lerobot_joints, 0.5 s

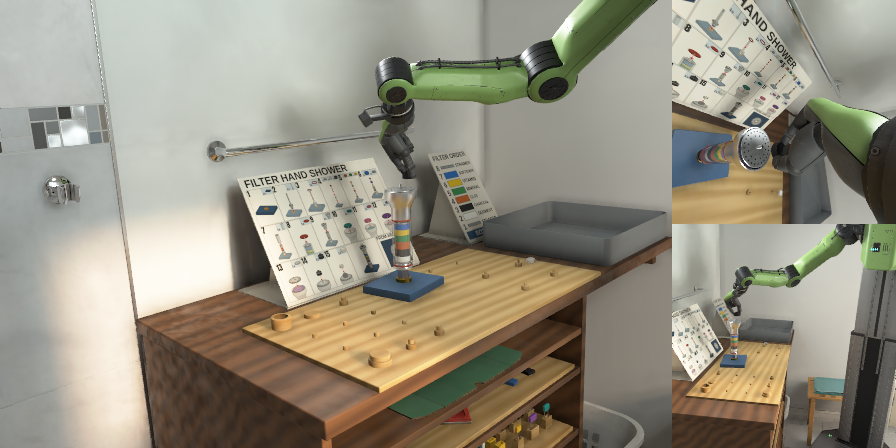R joints 17 45 73 -105 63, 377 -589 265, -40 0 -91, -1 -100 0, 11, tips 15 28 124, 15 63 125, 6 45 62, -10 43 56. Torso joints 929. Base. Camera 880 569 427, -28 -94 -21, -95 29 -6
{"j1.pos": 16.7, "j2.pos": 44.7, "j3.pos": 73.4, "j4.pos": -104.8, "j5.pos": 63.0, "grip.pos": 12, "thumb_x.pos": 15.3, "thumb_y.pos": 27.8, "thumb_z.pos": 124.3, "index_x.pos": 15.2, "index_y.pos": 63.5, "index_z.pos": 125.2, "middle_x.pos": 6.3, "middle_y.pos": 44.9, "middle_z.pos": 62.2, "ring_x.pos": -10.0, "ring_y.pos": 43.3, "ring_z.pos": 56.0, "t1.pos": 928.6, "forward.pos": 0.0, "left.pos": 0.0, "turn_left.pos": 0.0}

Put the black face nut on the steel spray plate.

{"j1.pos": 14.6, "j2.pos": 44.7, "j3.pos": 76.8, "j4.pos": -101.7, "j5.pos": 58.6, "grip.pos": 0, "thumb_x.pos": 16.1, "thumb_y.pos": 45.7, "thumb_z.pos": 119.1, "index_x.pos": 18.0, "index_y.pos": 46.6, "index_z.pos": 119.4, "middle_x.pos": 6.3, "middle_y.pos": 44.9, "middle_z.pos": 62.1, "ring_x.pos": -9.9, "ring_y.pos": 42.5, "ring_z.pos": 56.5, "t1.pos": 928.6, "forward.pos": 0.0, "left.pos": 0.0, "turn_left.pos": 0.0}
